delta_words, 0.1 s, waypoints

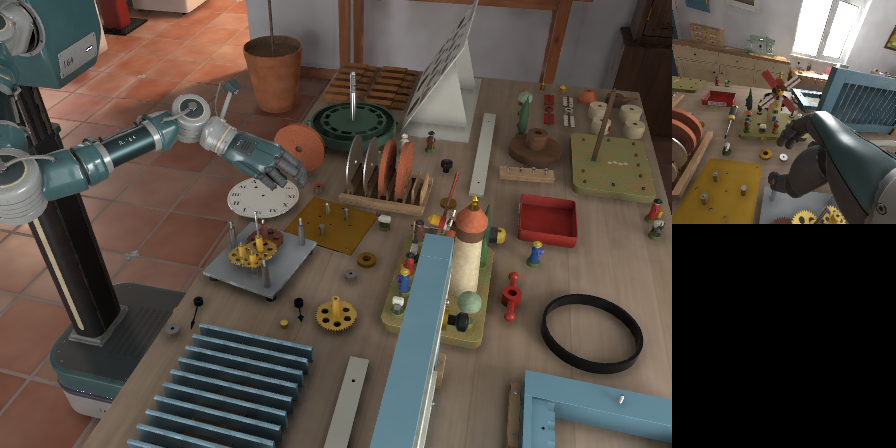R -100 640 959, 51 84 20, 72 -29 -63, 40, tips 15 19 124, 23 71 125, 7 76 125, -10 41 66, -21 39 60. Base. Camera 1622, -1 62 79, 100 2 0

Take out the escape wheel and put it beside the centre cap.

R left 16 near 22 tipnear 7 ccw 18 tipleft 5 close 12t500508500i500495500m500496500r500500500l500500499 B500500500
